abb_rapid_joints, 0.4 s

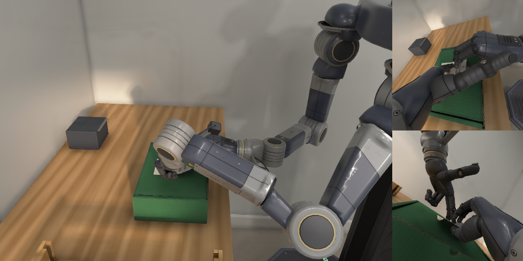R joints -5 5 -47 93 -84 -52 84, 507 29 109, 82 1 -57, 57 1 82, 14, tips 14 32 124, 23 61 125, 6 62 125, -10 41 58, -21 40 53. L joints 31 50 -51 75 71 -88 -29, 511 103 91, -27 -10 -96, -49 87 5, 96, tips 123 -11 37, 30 -133 108, 3 -136 116, -9 -33 67, -19 -34 62. Torso joints 544. Base. Camera 458 761 608, 4 -87 -48, -100 -5 2
T_ROB_R: MoveAbsJ [-4.6,4.6,-47.5,92.8,-84.5,-51.7,83.9], vmax, fine, tool0;
T_ROB_R: g_MoveTo 13.7;
T_ROB_R: Set_thumb [14.2,32.5,123.7];
T_ROB_R: Set_index [23.4,60.8,124.7];
T_ROB_R: Set_middle [5.9,61.6,124.8];
T_ROB_R: Set_ring [-10.0,41.4,58.2];
T_ROB_R: Set_little [-21.3,39.8,52.9];
T_ROB_L: MoveAbsJ [31.2,50.5,-50.6,75.1,71.0,-88.3,-29.3], vmax, fine, tool0;
T_ROB_L: g_MoveTo 96.0;
T_ROB_L: Set_thumb [123.5,-11.3,36.9];
T_ROB_L: Set_index [29.7,-133.4,107.8];
T_ROB_L: Set_middle [3.4,-136.0,116.4];
T_ROB_L: Set_ring [-8.9,-33.2,67.4];
T_ROB_L: Set_little [-19.4,-33.7,62.0];
Set_torso [544.1];
Set_base [0.0,0.0,0.0];

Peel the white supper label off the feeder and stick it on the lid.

T_ROB_R: MoveAbsJ [-4.8,4.3,-47.6,93.5,-84.4,-52.0,83.3], vmax, fine, tool0;
T_ROB_R: g_MoveTo 20.3;
T_ROB_R: Set_thumb [15.1,27.5,124.4];
T_ROB_R: Set_index [23.4,61.9,125.4];
T_ROB_R: Set_middle [5.8,62.4,124.8];
T_ROB_R: Set_ring [-9.9,40.7,64.4];
T_ROB_R: Set_little [-20.9,39.0,58.7];
T_ROB_L: MoveAbsJ [30.7,50.8,-51.2,74.1,70.2,-88.9,-28.2], vmax, fine, tool0;
T_ROB_L: g_MoveTo 93.2;
T_ROB_L: Set_thumb [123.5,-11.3,36.8];
T_ROB_L: Set_index [29.6,-134.9,105.9];
T_ROB_L: Set_middle [1.9,-125.9,121.5];
T_ROB_L: Set_ring [-9.0,-33.0,67.1];
T_ROB_L: Set_little [-19.1,-33.3,62.3];
Set_base [0.0,0.2,0.0];
